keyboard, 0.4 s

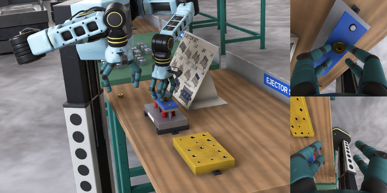R -109 404 1261, -3 99 14, -97 0 -25, 70, tips 19 -44 131, 19 43 131, -19 43 131, -19 -43 131. L 24 575 1595, -6 100 6, -66 0 -75, 31, tips 19 24 131, 19 -23 131, -19 -23 131, -19 23 131. Base. Camera 1521, -3 34 94, 100 8 0

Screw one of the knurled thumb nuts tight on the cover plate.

L> a2 r1 s13 q44
